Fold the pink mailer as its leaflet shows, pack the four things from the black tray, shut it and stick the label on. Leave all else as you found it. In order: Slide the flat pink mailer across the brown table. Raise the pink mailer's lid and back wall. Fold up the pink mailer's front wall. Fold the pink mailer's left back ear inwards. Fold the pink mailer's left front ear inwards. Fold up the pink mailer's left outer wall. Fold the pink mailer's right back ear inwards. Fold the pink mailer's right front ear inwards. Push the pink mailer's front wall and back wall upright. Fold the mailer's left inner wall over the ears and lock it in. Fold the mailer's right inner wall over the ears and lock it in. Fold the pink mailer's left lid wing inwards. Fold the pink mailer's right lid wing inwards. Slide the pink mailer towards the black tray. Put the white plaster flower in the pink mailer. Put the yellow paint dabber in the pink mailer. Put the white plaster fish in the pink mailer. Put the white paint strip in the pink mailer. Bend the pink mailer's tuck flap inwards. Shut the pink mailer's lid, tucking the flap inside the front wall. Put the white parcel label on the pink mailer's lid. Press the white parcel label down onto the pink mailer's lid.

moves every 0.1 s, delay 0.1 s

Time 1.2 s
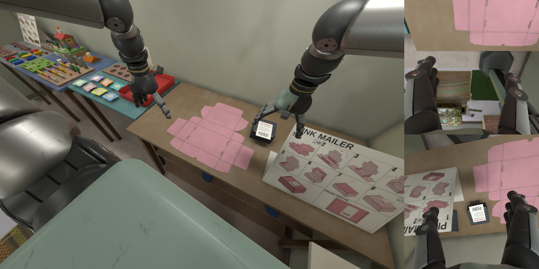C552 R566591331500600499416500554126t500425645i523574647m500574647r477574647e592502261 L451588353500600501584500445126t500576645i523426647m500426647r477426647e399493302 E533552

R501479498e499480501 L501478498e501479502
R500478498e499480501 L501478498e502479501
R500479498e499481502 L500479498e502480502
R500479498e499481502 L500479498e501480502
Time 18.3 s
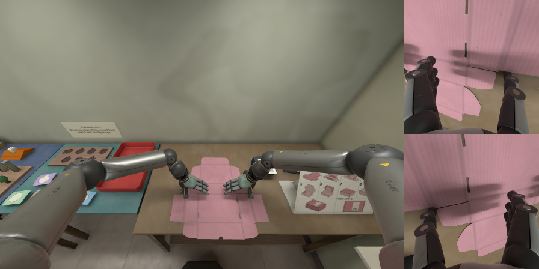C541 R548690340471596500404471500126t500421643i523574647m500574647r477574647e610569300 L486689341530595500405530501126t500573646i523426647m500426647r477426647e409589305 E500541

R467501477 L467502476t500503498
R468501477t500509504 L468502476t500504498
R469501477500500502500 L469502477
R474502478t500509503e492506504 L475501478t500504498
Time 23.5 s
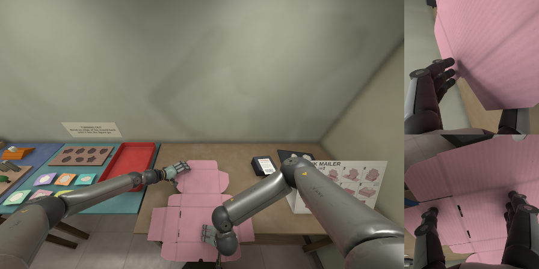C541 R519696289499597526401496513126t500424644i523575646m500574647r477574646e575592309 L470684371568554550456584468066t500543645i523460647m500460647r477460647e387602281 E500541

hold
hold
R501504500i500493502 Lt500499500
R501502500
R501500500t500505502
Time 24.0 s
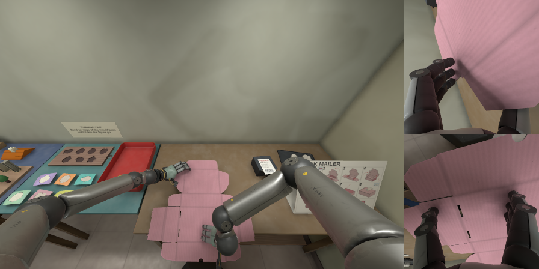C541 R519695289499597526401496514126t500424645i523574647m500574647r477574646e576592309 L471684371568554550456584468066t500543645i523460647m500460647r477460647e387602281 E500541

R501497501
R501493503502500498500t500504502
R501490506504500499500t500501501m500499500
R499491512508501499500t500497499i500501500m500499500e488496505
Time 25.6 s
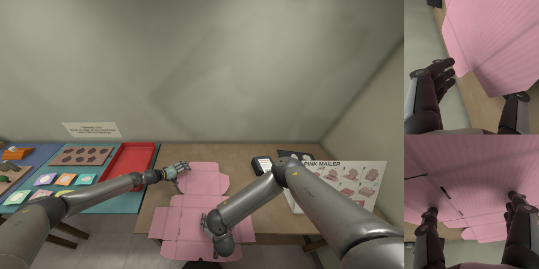C541 R518694301500588547401493514126t500423644i523575646m500574647r477574647e568593310 L471684371568554550457584468065t500543645i523460647m500460647r477460647e388602281 E500541

Rt500502501i500499501
hold
R502509498
R502508498t500503501
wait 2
Ri500498501 L503488489509509503500
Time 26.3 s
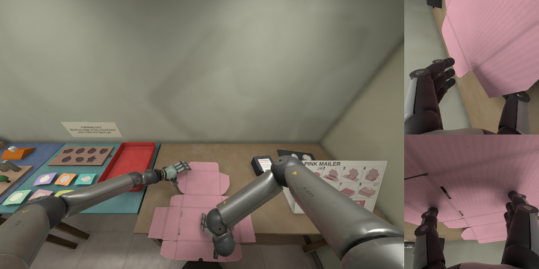C541 R518694301501588547401493514126t500424644i523575646m500574647r477574647e568592310 L471684371568554550457584468065t500543645i523460647m500460647r477460647e388602281 E500541

Rt500503502 L506478478517519506500
L506475474520523507500
L506476474519523507500
Ri500497501 L504480474519522506500
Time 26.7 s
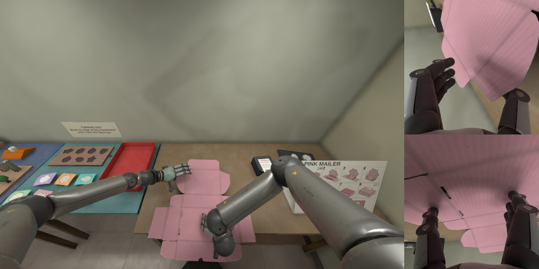C541 R518694301500588547401493514126t500424645i523575646m500574647r477574647e568592310 L473675362576549543445584503065t500543645i523460647m500460647r477460647e382597279 E500541

Rt500503501 L502485474520522506500
L501489473520522507500
Ri500497502 L500493473520522507500e493484503
L499495473520522506500
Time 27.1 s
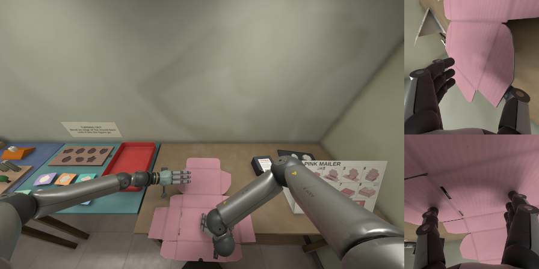C541 R518694301500588547401493514126t500424645i523575646m500574647r477574647e568592310 L474669351584546531445570545066t500543645i523460647m500460647r477460647e377591278 E500541

Rt500504501 L498495472520522506500
Ri500496502 L498497472520522506500
L497499474520522506500
L496502475520522507500
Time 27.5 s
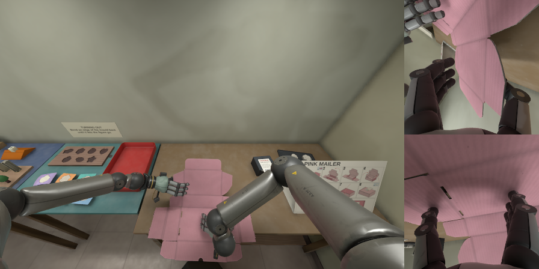C541 R518694301500588547401493514126t500424644i523575647m500574647r477574647e568592310 L472668338587547514464542583067t500544645i523460647m500460647r477460647e374583279 E500541

Rt500504502 L496504474520522507500
L495504475520521506500
L495505474519521506500t500497500
Rt500505502i500495501 L497505471515517505500
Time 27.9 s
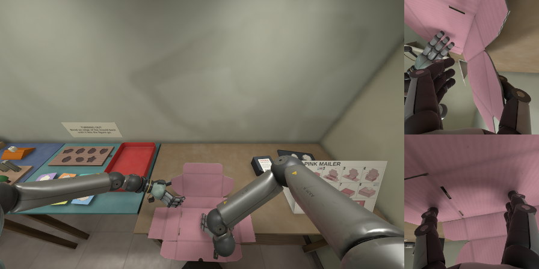C541 R518694301500588547401493514126t500424645i523575647m500574647r477574647e568592310 L470670328585553503488515598067t500545645i523460647m500460647r477460647e373580280 E500541

L499505468511513504500t500496500
L500505463506507502500e493495492
L501506460502503501500t500495500
L501507463
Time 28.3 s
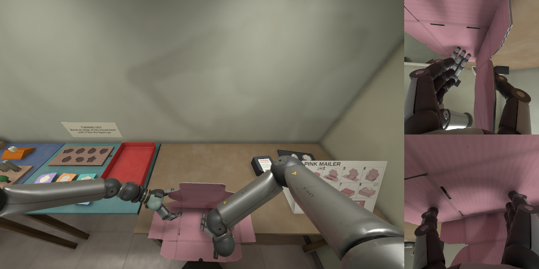C541 R518694301501588547401493514126t500424644i523575646m500574647r477574647e568592310 L469672313582557497504500600067t500544645i523460647m500460647r477460647e370576278 E500541

Ri500494503 L501508468
L501506479t500496500
Rt500506503 L501503490
L501500502
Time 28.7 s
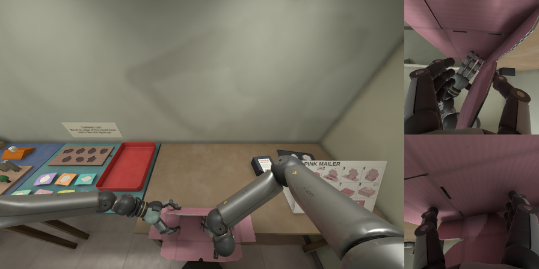C541 R518694301500588547401493513126t500424645i523575646m500574647r477574647e569592311 L469675303582557497504499600067t500544645i523460647m500460647r477460647e367577273 E500541

Ri500493503 L501497513
L501495527t500494500
L500495537
L498498541499498500500
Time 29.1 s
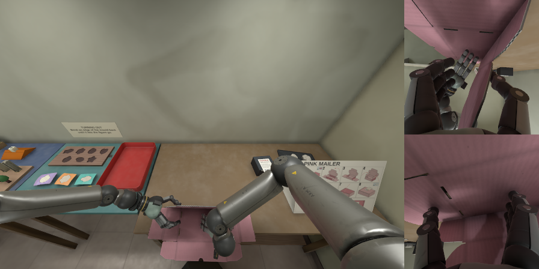C541 R518694301500588547401493513126t500424645i523575646m500574647r477574647e568592311 L469673310582557497504500600063t500540645i523460647m500460647r477460647e368577275 E500541

Ri500492503 L496502538497496499500t500499500
L496501532492491497500t500500499
L498500524487486496500t500501499
Rt500506502i500492503 L498500519483482495500t500502500
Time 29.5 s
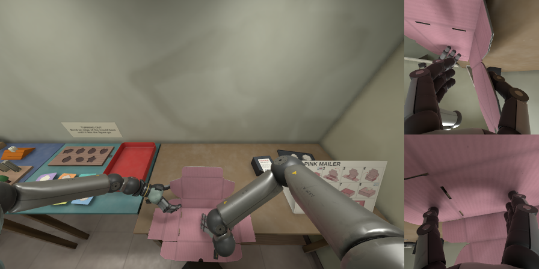C541 R518694301500588547401493513126t500424645i523575646m500574647r477574647e568592310 L467673326584554500494509599062t500539645i523460647m500460647r477460647e373579280 E500541

L498499516481479495500t500503500e499509494
Ri500491503 L498499515481478494500e498508492
Rt500506502 L497498514481479494500
L490499511484483495500
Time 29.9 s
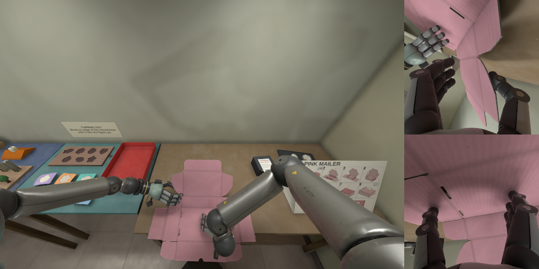C541 R518694301500588547401493513126t500424645i523575646m500574647r477574647e568592310 L466673333587548512467538587064t500542645i523460647m500460647r477460647e372583277 E500541

Rt500506502 L481499509489487497500
Ri500490503 L471499506494493498500
L466499503
L478500501500499500500
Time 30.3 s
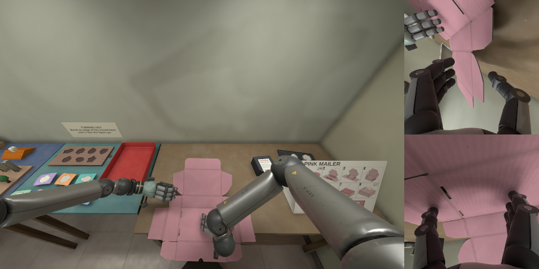C541 R518694301500588547401493513126t500424644i523575646m500574647r477574647e568592310 L456673337587546518456552574065t500542645i523460647m500460647r477460647e370584273 E500541

Ri500490504 L494500500
Rt500507503 L501500499
hold
Rt500507503i500489504
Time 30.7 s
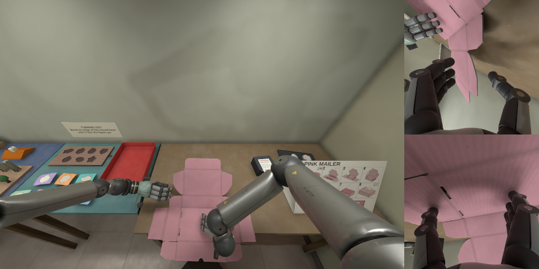C541 R518694301500588547401493513126t500424644i523575646m500574647r477574647e569592310 L452673337587546519456552573065t500542645i523460647m500460647r477460647e368583271 E500541

Rt500507503
hold
Rt500508503
hold
Ri500488505 L501500500
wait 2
R502510502487502499500 L502500490491492500500t500496501i500503500m500503500r500503500
R502512505474502499500i500487504 L502500481481483500500t500497501i500501500m500501500r500501500
R502514506469501499500 L501499478478479501500t500488499i500506499m500506499r500506499
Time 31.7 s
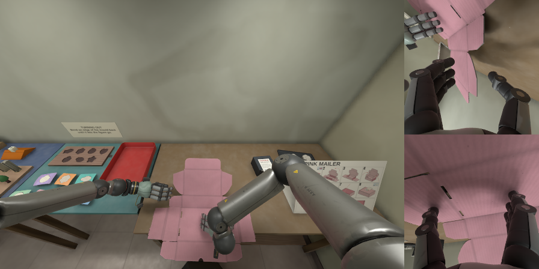C541 R518694301500592540401494514126t500425645i523576647m500574647r477574647e571588312 L452673335586547521453556568064t500541645i523460647m500460647r477460647e368582269 E500541

R502515505471501499500i500486504 L501498479479479501500t500498500i500503500m500503500r500503500
R502514502482501498500 L501499478479479501500t500494499i500504500m500504500r500504500
R502512500 L501500479479480500500t500502500i500501500m500501500r500501500
Ri500486505m500499500 L501499479479480500500
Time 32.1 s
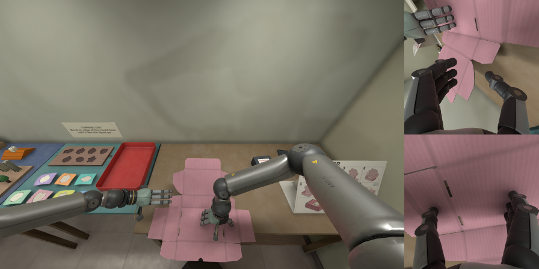C541 R517695303500600502401499515126t500424645i523575646m500575647r477574646e578581313 L452673326577557530436571529053t500535645i523464647m500464647r477464647e362579260 E500541

Ri500486505 L502499479479480501500
Ri500485505m500499500 L502499479478479501500
L502499480478479500500
L501500480479480501500e497493498
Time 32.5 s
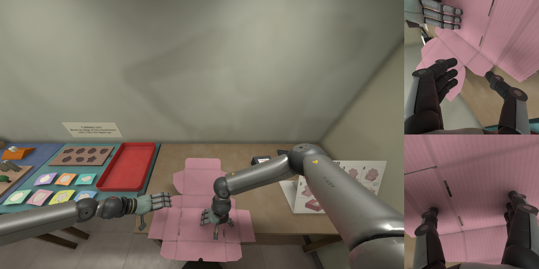C541 R517695303499600502401499515126t500424645i523575646m500575646r477574646e579581313 L452673317567567532434573484054t500536645i523465646m500465646r477465646e360577255 E500541

L502500480479481501500
Rt500509504m500498501 L505500477482482501500
L509502474486486501500
Ri500484505 L516506467493492501500
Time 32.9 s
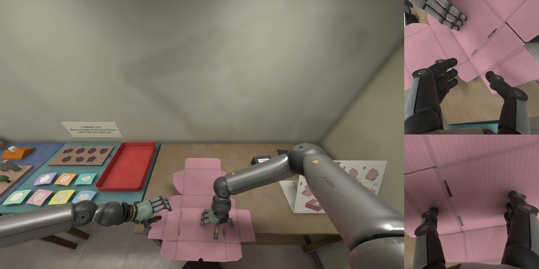C541 R517695303499600502401499515126t500424645i523575646m500574646r477574646e579581313 L453674306556578529446561442054t500537645i523465646m500465646r477465646e359575253 E500541

Rr500499500 L523509462501498502500
L526510459506502503500
L529511457508503503500
L529511458508503502500
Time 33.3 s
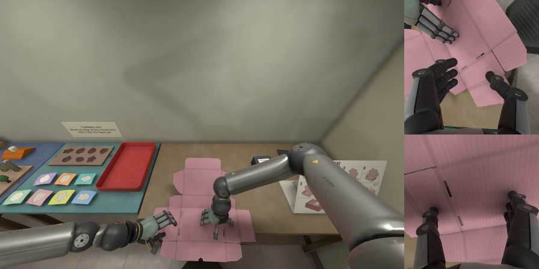C541 R517695303499600502401499515126t500424645i523574646m500574646r477574646e579581313 L463678290553579532445560441054t500537645i523465646m500465646r477465646e361583251 E500541

Rt500510503r500500501 L529512457508504502500
L528511458508504503500e518538491
L526511460508503503500e520539489
Ri500484505 L516506476
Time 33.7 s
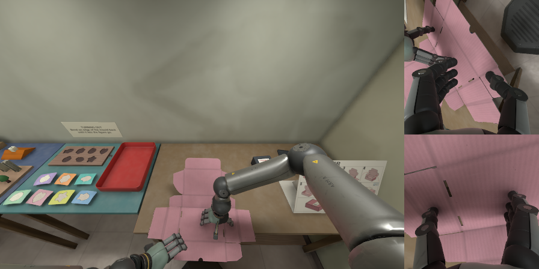C541 R517695304499600502401499515126t500424645i523575646m500574646r477574647e579581314 L474683273552577537441563450054t500537645i523465646m500465646r477465646e366595248 E500541

Rm500498501 L505502493
Rt500510504
Rr500499500
Ri500483505
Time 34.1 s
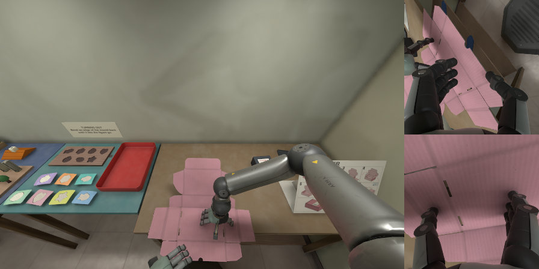C541 R517695304499600502401499515126t500424644i523575646m500574646r477574647e579581314 L477685267551576539439564454054t500537645i523465646m500465646r477465646e369601246 E500541

Rt500511504
Ri500483506
Rt500511505m500498501 L501499501
hold
hold
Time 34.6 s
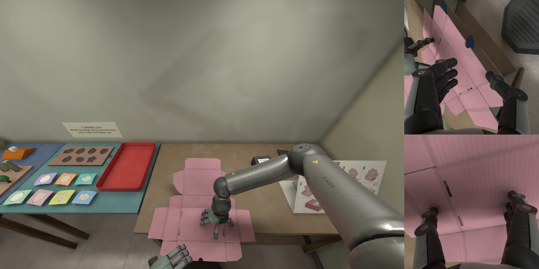C541 R517695304499600502401499515126t500424645i523574647m500574647r477574647e579581314 L478684268551576539439565454054t500537645i523465646m500465646r477465646e369601246 E500541

Rt500511504i500483505
hold
R503511498500501498500t500511504
R503510498
L501500500
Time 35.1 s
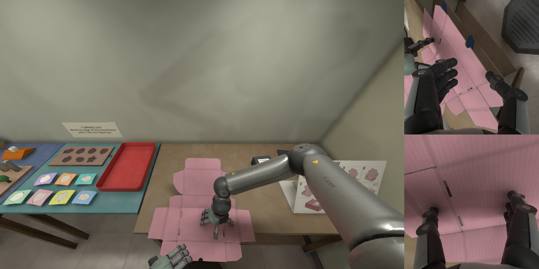C541 R517695304499600501401499516126t500424645i523574647m500574647r477574647e579581314 L478684268551576539439565454054t500537645i523465646m500465646r477465646e369601246 E500541

R503510498501501499500
Rt500512504
hold
hold
